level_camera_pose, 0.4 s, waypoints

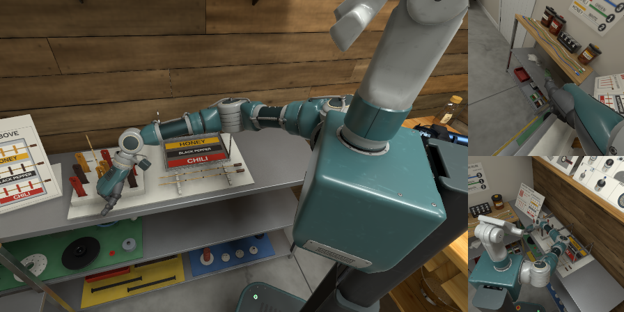R -324 676 486, 8 99 -9, -72 0 -70, 0, tips 54 100 78, 23 47 56, 5 45 53, -12 42 47, -29 43 48. Base. Camera 760, 4 67 74, 100 -7 0
R419669371508599491428500430000t500500500i500500500m500500500r500500500l500500500 B500500500

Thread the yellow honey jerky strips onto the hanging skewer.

R418662372505600495428501430000i500502499m500502499r500501499l500501500
